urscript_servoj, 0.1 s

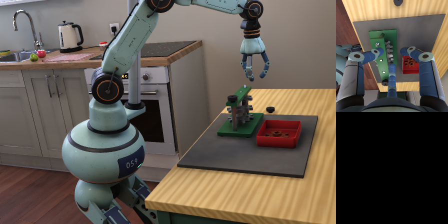R joints -47 24 80 -9 69 71, 369 393 198, 0 0 -100, 93 -36 0, 44, tips 0 -30 147, 26 15 146, -26 15 147. Torso joints 161. Base. Camera 1054 -973 587, -61 73 -31, 79 60 -12
servoj([-0.8284, 0.4262, 1.3908, -0.1527, 1.1995, 1.2415])
rq_move(177)
set_thumb([0.000, -0.030, 0.147])
set_index([0.026, 0.015, 0.146])
set_middle([-0.026, 0.015, 0.147])
set_torso([0.161])
set_base([0.000, 0.000, 0.0000])

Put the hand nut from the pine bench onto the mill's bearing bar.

servoj([-0.8768, 0.5317, 1.2648, -0.1558, 1.2203, 0.8272])
set_middle([-0.026, 0.016, 0.147])
